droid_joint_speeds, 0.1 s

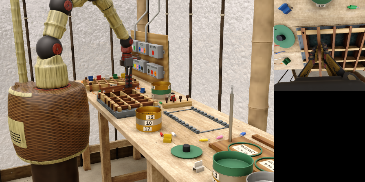R joints -8 25 35 82 0 37 -150, 630 81 114, 1 0 -100, -39 -92 0, 9. Torso joints 306. Base. Camera -814 -1468 605, 68 69 -25, 71 -71 -3

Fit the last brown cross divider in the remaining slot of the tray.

[-0.01, 0.05, 0.00, -0.03, -0.05, 0.02, 0.05, 1.00, 0.000, 0.000, 0.000, 0.00]
